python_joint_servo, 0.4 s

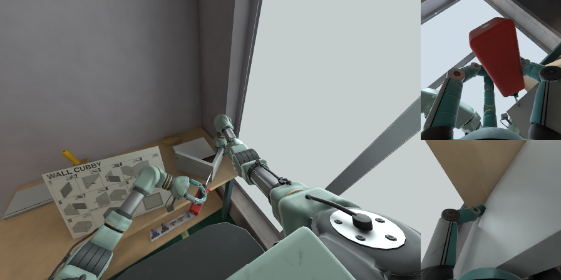R joints 53 14 0 42 47 -116 -16, 623 -363 860, 1 -1 -100, 71 71 0, 9, tips 0 -18 145, 0 7 144, -9 7 143. L joints 40 5 -52 77 121 -97 -47, 381 -144 923, -47 -74 -49, 30 39 -87, 28, tips 0 49 146, 12 -2 140, 4 -2 141. Torso joints 462. Base. Head -26 41. Camera 102 -37 1506, 68 -33 -66, -44 -90 0
right.servo_j([0.932, 0.246, -0.001, 0.727, 0.819, -2.033, -0.288])
right.gripper.move(0.009)
right.move_thumb(0.000, -0.018, 0.145)
right.move_index(0.000, 0.007, 0.144)
right.move_middle(-0.009, 0.007, 0.143)
left.servo_j([0.703, 0.093, -0.903, 1.336, 2.120, -1.691, -0.823])
left.gripper.move(0.028)
left.move_thumb(0.000, 0.049, 0.146)
left.move_index(0.012, -0.002, 0.140)
left.move_middle(0.004, -0.002, 0.141)
torso.move(0.462)
base.move(0.000, 0.000, 0.000)
head.move(-0.452, 0.714)

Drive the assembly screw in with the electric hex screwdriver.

right.servo_j([0.900, 0.222, -0.008, 0.745, 0.813, -2.056, -0.248])
right.gripper.move(0.050)
right.move_thumb(0.000, 0.021, 0.113)
right.move_index(-0.037, -0.021, 0.088)
right.move_middle(0.030, -0.018, 0.097)
left.servo_j([0.729, 0.069, -0.904, 1.321, 2.083, -1.685, -0.843])
left.gripper.move(0.035)
left.move_thumb(0.000, -0.006, 0.121)
left.move_index(-0.025, 0.015, 0.103)
left.move_middle(0.037, 0.021, 0.091)
head.move(-0.450, 0.714)
